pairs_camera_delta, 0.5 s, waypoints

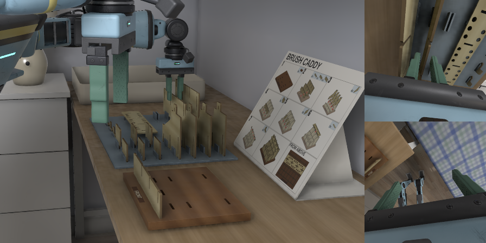R -96 -25 749, -2 97 25, -10 24 -96, 110. L -24 -79 1739, -2 97 25, -96 5 -28, 22. Base. Camera 1200, 2 -97 -24

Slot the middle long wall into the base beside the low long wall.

R: position x=+0 y=+0 z=+0 | L: position x=-1 y=+17 z=+4 rotation rx=+0.0 ry=-0.1 rz=-0.1 | base forward=+0 left=+0 turn_left=+0.0
